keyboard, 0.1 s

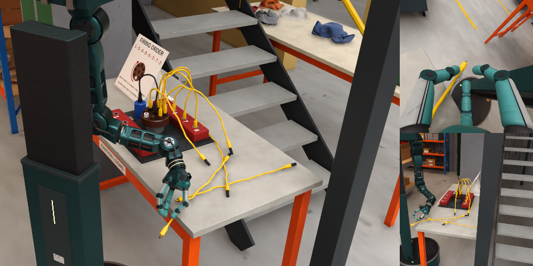R -49 1065 1301, -24 65 -72, -94 5 35, 30, tips 0 -23 152, 20 11 153, -20 12 152. Base. Camera 1952, 3 50 87, 100 -6 0

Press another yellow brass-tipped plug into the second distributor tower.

> a3 f7 s6 l3
